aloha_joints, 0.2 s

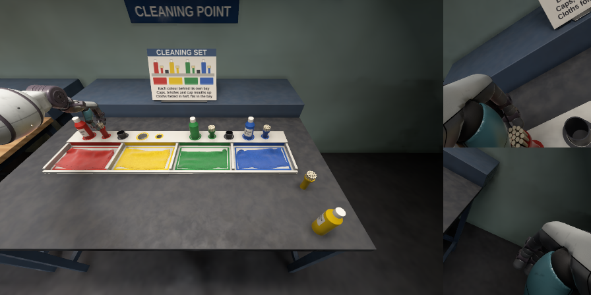R joints 135 118 -100 110 81 -64 4, 424 -746 259, 0 0 -100, 98 -20 0, 56, tips 22 20 153, 30 96 155, 6 96 154. L joints 98 60 -81 59 82 -45 6, 875 648 119, 0 0 -100, -99 -10 0, 29, tips 22 -32 153, 30 -81 154, 6 -82 154. Torso joints 473. Base. Head 0 46. Camera 200 0 636, 70 0 -72, 0 -100 0
[1.709, 1.048, -1.422, 1.024, 1.436, -0.782, 0.107, 0.24, 0.022, -0.032, 0.153, 0.030, -0.081, 0.154, 0.006, -0.082, 0.154, 2.349, 2.068, -1.752, 1.924, 1.418, -1.117, 0.067, 0.47, 0.022, 0.020, 0.153, 0.030, 0.096, 0.155, 0.006, 0.096, 0.154, 0.473, 0.000, 0.000, 0.000, -0.001, 0.799]

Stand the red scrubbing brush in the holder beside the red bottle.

[1.700, 1.045, -1.421, 1.019, 1.436, -0.773, 0.105, 0.11, 0.022, -0.043, 0.150, 0.030, -0.074, 0.152, 0.007, -0.077, 0.152, 2.349, 2.068, -1.752, 1.924, 1.418, -1.117, 0.067, 0.47, 0.022, 0.020, 0.153, 0.030, 0.095, 0.155, 0.006, 0.096, 0.154, 0.473, 0.000, 0.000, 0.000, 0.001, 0.799]
